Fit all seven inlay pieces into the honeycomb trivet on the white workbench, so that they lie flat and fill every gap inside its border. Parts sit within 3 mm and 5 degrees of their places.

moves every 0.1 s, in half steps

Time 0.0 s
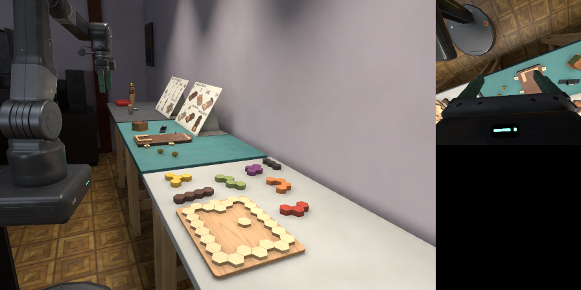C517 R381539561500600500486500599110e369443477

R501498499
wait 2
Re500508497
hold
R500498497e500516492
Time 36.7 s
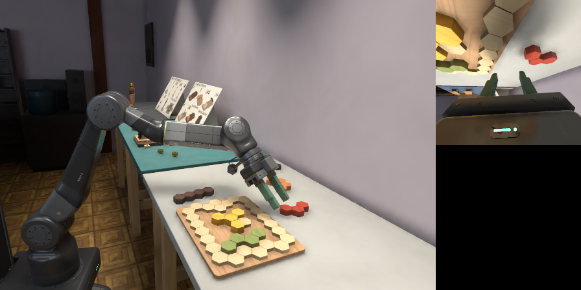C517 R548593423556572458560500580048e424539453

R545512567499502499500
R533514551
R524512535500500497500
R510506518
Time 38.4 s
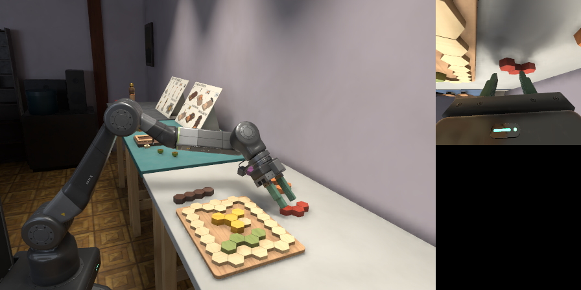C517 R555600433555571456562501579048e433545458

R497518500
R497510500
hold
R499500499
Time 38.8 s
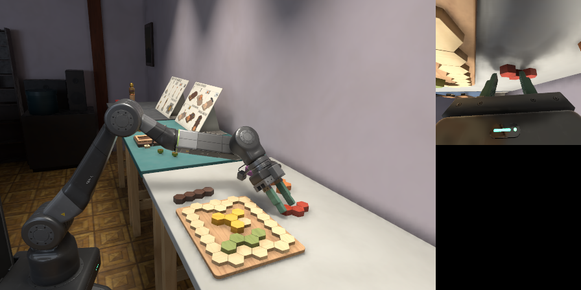C517 R555603433555571456562501579048e433545458

R499498499500500500460
R499498501500500500460
R499498501500500500460
hold
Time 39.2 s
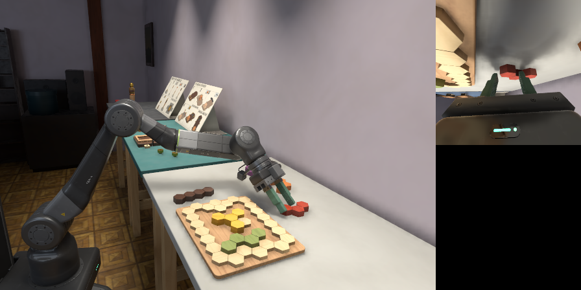C517 R555603433555571456562501579035e433546458

R499498499500500500465
hold
R497496500
R497486500
R494472500
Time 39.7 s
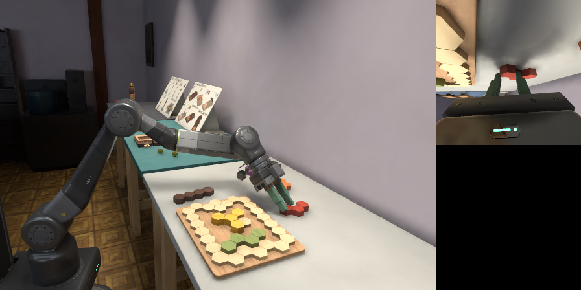C517 R555602433555571456562501579032e433545458

R480460496
R461456492
R434462484500498497500
R413472479
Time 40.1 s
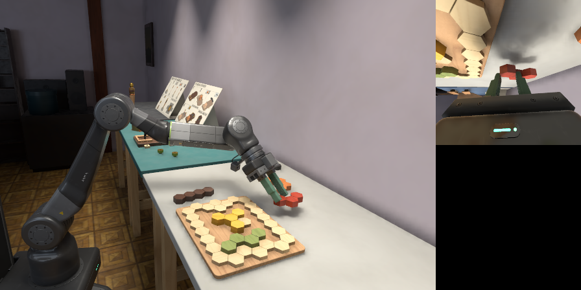C517 R547594431556571456561500579032e424540457

R398484476500498500500
R392496476501496501500
R389500476
R389500476501498501500
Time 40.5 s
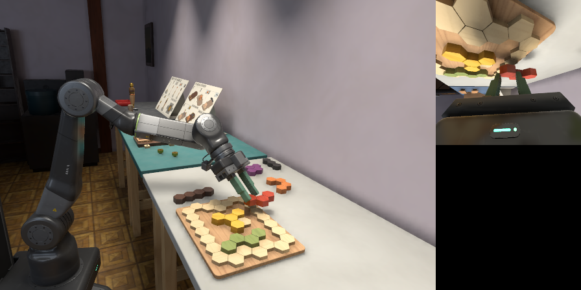C517 R525592426557571458559500581032e402530453

R398504476500498500500
R410508478500498500500
R431508484
R454506491
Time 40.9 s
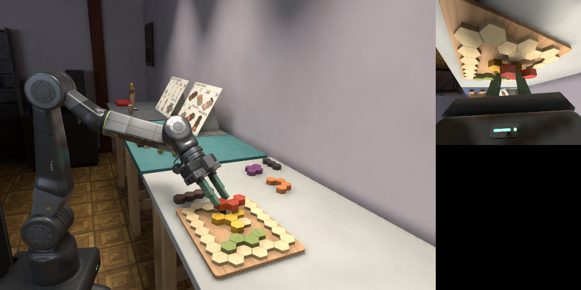C517 R506593421558570459558499582032e385526450

R476504495
hold
hold
hold
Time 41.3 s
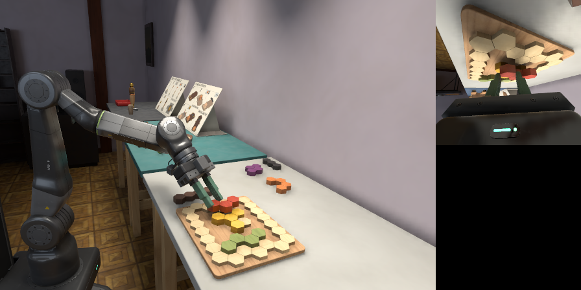C517 R503594421558571459558500581032e382526450

hold
R500498500500498500500
R499500501
R497502503499500501500
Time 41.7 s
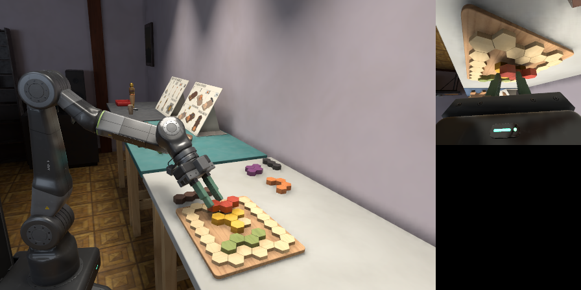C517 R503594421558571459558500582032e382526450

R497504503
R499508501
R500510500
R500512500
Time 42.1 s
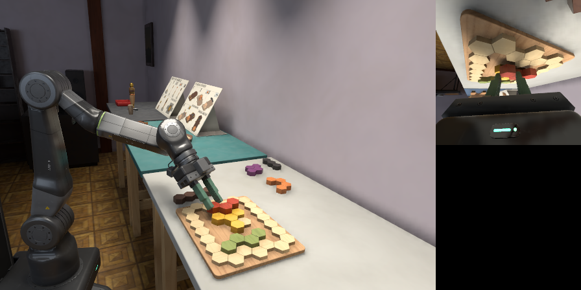C517 R503596421557571459558501582032e383526450

R500512500
R497510500
R497510500
R500510500
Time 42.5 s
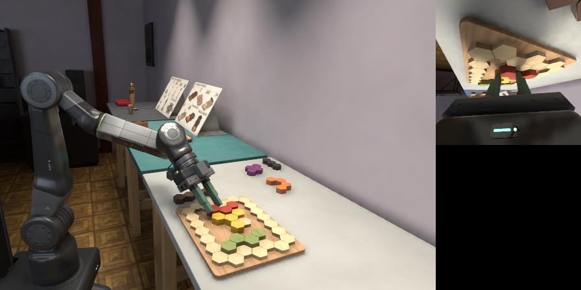C517 R503599421557571459558501582032e384526450

R500510500
hold
hold
R499500501500500500510
R500498500
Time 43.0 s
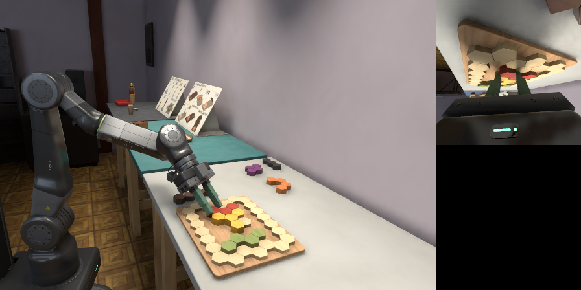C517 R503600421557571459558501582032e384526450

hold
hold
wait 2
R499496501
R497490500
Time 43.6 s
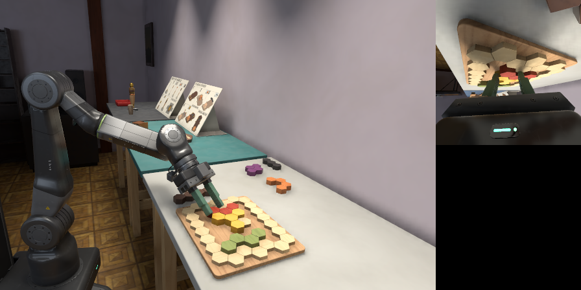C517 R503599421557571459558501582042e384526450

R497480500
R500472503500498500540
R509470516500494500540
R520476534500490500540
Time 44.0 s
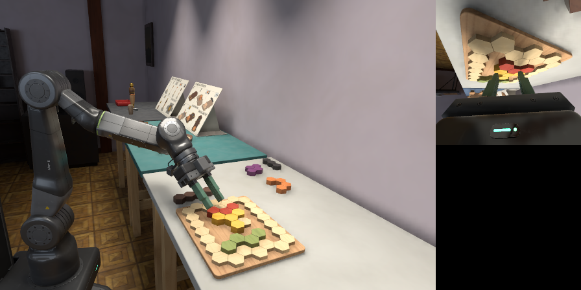C517 R503594422558571460556501583042e382526450

R531484555500484500540
R542492573500480500540
R549496588500476500540
R552498593500472500500
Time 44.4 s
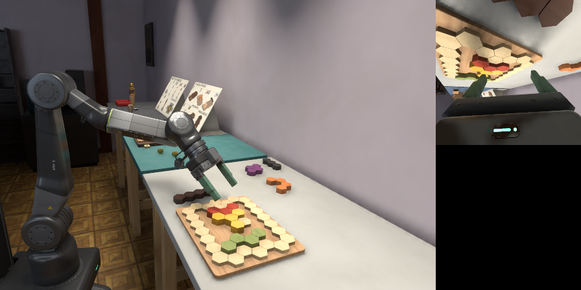C517 R511592435562571467546501589099e387526452

R552500596500470500500
R553500595501472499500
R553498598501472499500
R552498596501472501500
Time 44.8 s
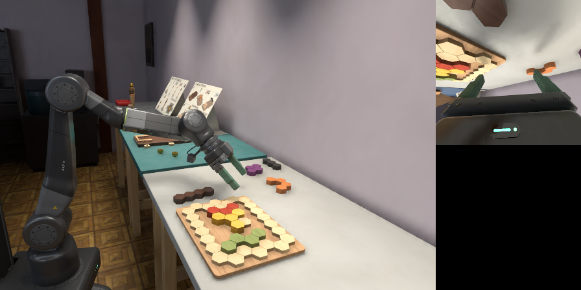C517 R524592458568571483524501597110e396528457

R550498595500472500500
R550500595501472499500
R552500596501470499500
R552498596501470499500
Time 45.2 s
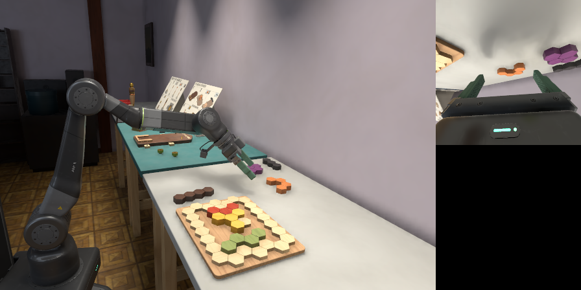C517 R535592479570571497503501600110e406532463

R549498596501472499500
R548498594501472499500
R550498595500472500500
R550498595500472500500
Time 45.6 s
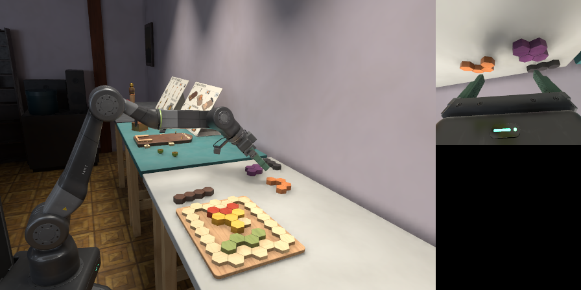C517 R547592500569571512482501598110e417538470

R548500594501472499500
R546502593501472499500
R544508587501474499500
R539512576501476499500
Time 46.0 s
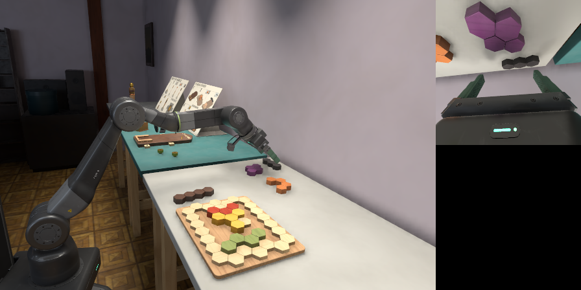C517 R557594520565571526463500593110e430548479

R528512555501482499500
R519512536500488500500
R509506519
hold
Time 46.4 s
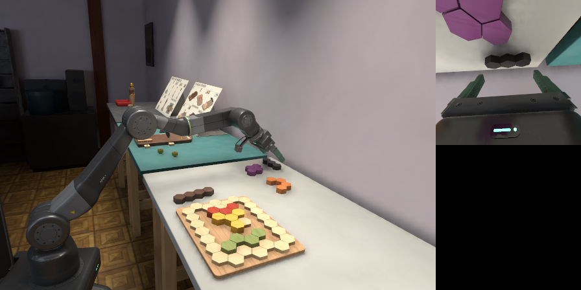C517 R562597529562571532454500589110e437555483

R499496499501500499500
hold
hold
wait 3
R497496497
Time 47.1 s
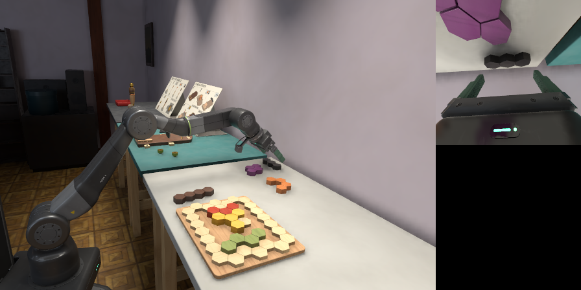C517 R562596529563571533454500589110e436555483

hold
hold
hold
R499508499
R500518500
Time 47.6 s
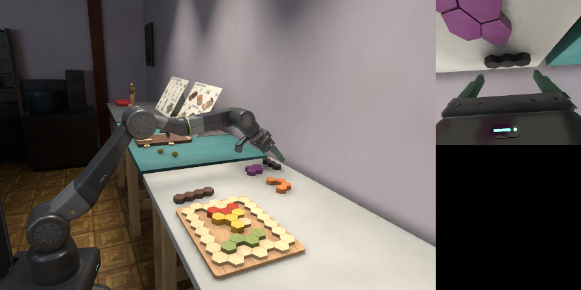C517 R562597529563571533454500589110e436555483

R500524500
R499524499
R499518499
R499512499
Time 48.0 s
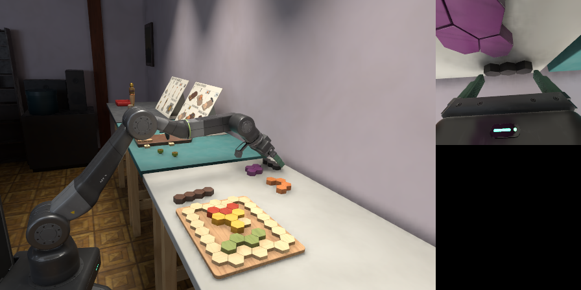C517 R562602529563571533454500589110e437555483

hold
hold
R497496500500500500460
R497496500500500500460
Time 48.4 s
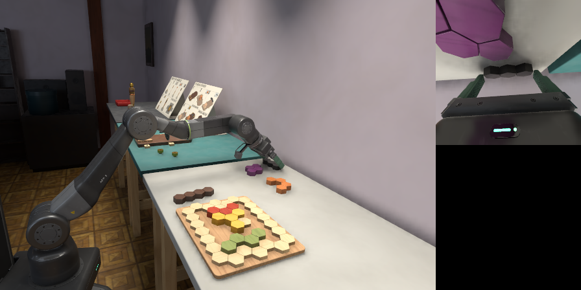C517 R562603529563571533454500589110e437555483

R499498499500500500460
hold
R499498499501500499460
R499498499501500499490
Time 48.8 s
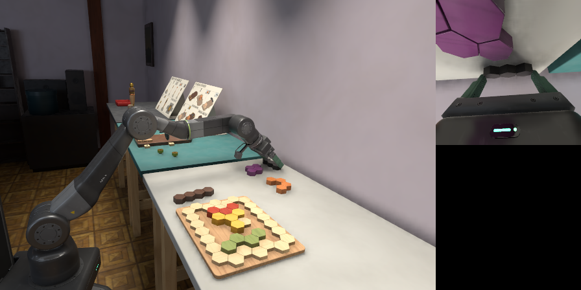C517 R562603529563570533454500589100e437555483

R499496499500500500490
R499484499500500500490
R496470496
R490458482
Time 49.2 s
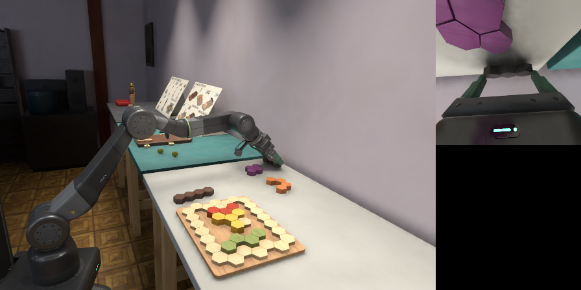C517 R562599529563571533454500589100e436554483

R480456466
R468462443
R457470426500502500500
R451482415
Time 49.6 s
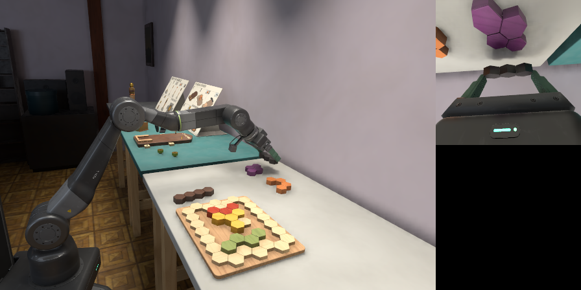C517 R554592516563570533454500589100e429546476

R448494410
R448500407
R448498407499502501500
R448498407
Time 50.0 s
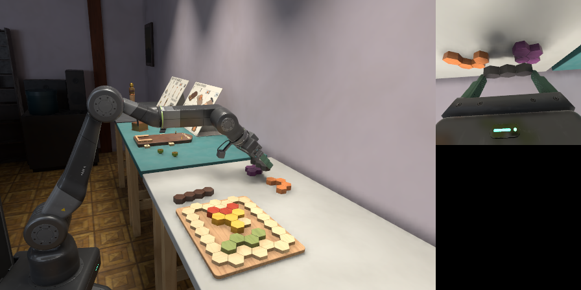C517 R543592496563570532455500589100e417537465

R447498408
R445498407
R445498407
R447500408501502501500
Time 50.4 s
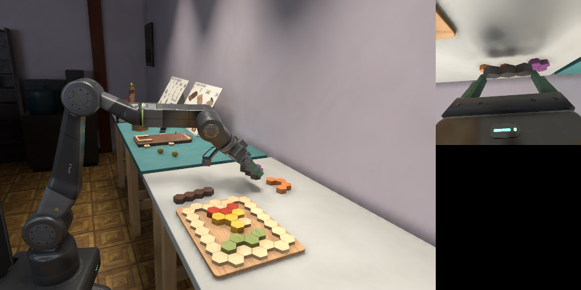C517 R532592476564570532455500589100e405531456

R447500408
R447498408499502501500
R447498408
R447498408
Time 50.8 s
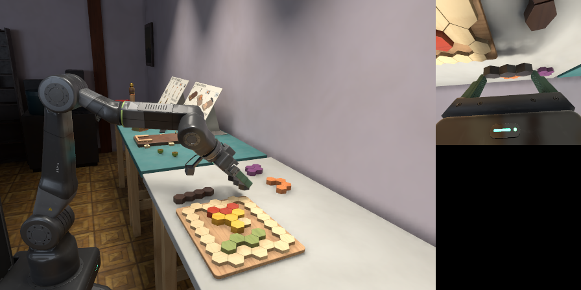C517 R521592456563571531456500590100e395528450

R447498408
R448498410500502500500
R448500410
R447500408
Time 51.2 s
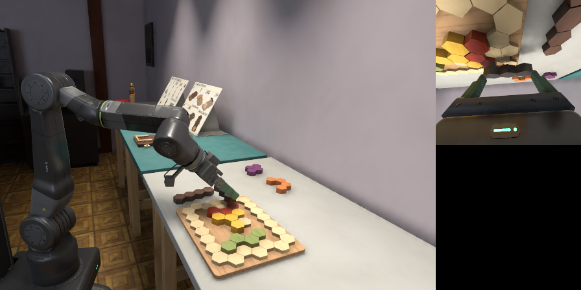C517 R510592436564570531457500590100e387526447

R448502410499502501500
R453504415
R458506427
R468508443
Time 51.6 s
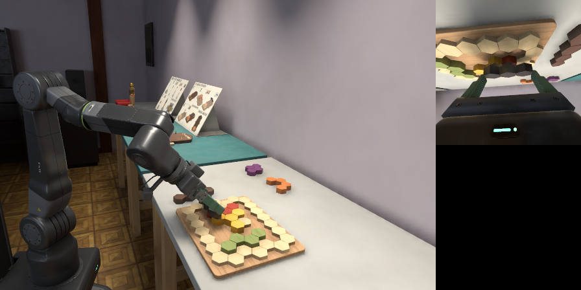C517 R500593419564571530458500591100e383526444

R476506462
R490504482
R496500496
hold
hold
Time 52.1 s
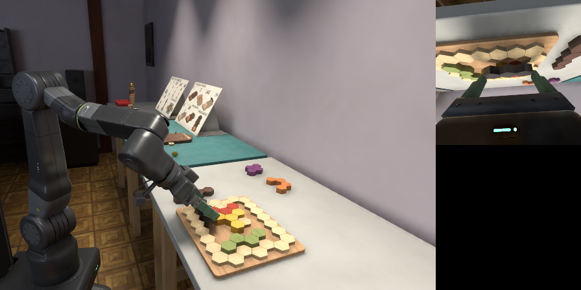C517 R498594415564571530458500591100e383526444

hold
hold
R501500504
hold
hold
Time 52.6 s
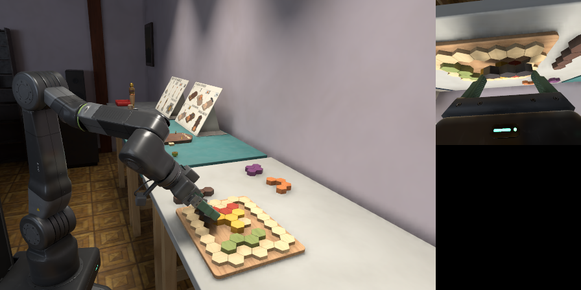C517 R498594416564571530458500591100e383526444

hold
R499500501
R500502503500502497500
R500506503
R499508501
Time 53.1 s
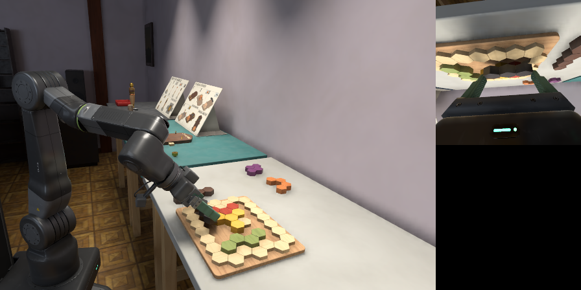C517 R498595416565570529459500591100e383526444

R499510501
R499512501
R499512501
R499510501
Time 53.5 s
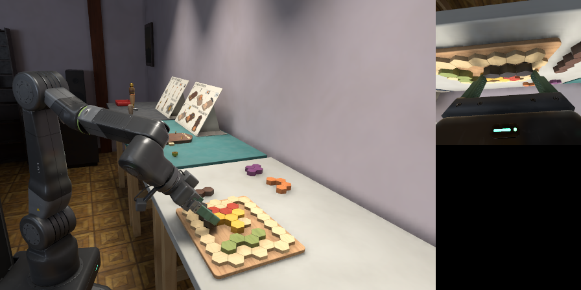C517 R498597416565570529458500591100e383526444

R499510501
R499510501
R500510500
R500508500
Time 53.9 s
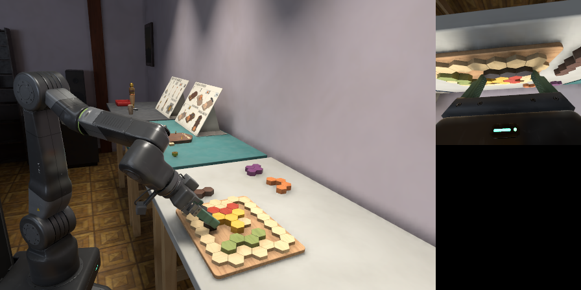C517 R498600416565570529459500591100e384526443

R499506501
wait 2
R499502501499500501510
R499500501
hold
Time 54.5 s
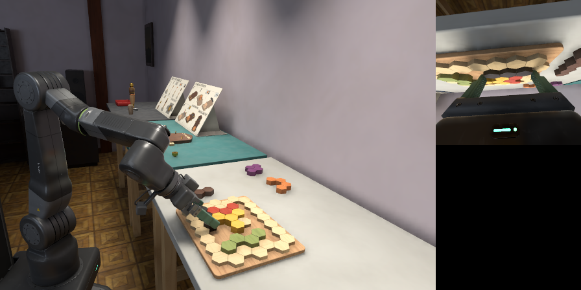C517 R498600416565570529459500591100e384526443

hold
hold
hold
R499496501
R499490501
